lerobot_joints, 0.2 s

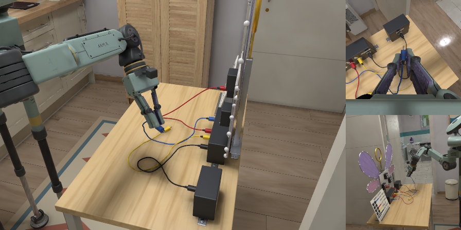R joints 36 115 -79 128 84 -99 -64, 652 140 202, 54 -24 -81, -39 -92 1, 13. Torso joints 617. Base. Camera 1003 -451 675, -37 74 -55, 89 45 1
{"j1.pos": 35.9, "j2.pos": 114.9, "j3.pos": -79.4, "j4.pos": 128.5, "j5.pos": 84.0, "j6.pos": -99.0, "j7.pos": -64.4, "grip.pos": 11, "t1.pos": 616.8, "forward.pos": 0.0, "left.pos": 0.0, "turn_left.pos": 0.0}

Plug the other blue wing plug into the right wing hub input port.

{"j1.pos": 33.9, "j2.pos": 110.5, "j3.pos": -78.3, "j4.pos": 126.3, "j5.pos": 78.6, "j6.pos": -96.1, "j7.pos": -75.9, "grip.pos": 0, "t1.pos": 616.2, "forward.pos": 0.0, "left.pos": 0.0, "turn_left.pos": 0.0}
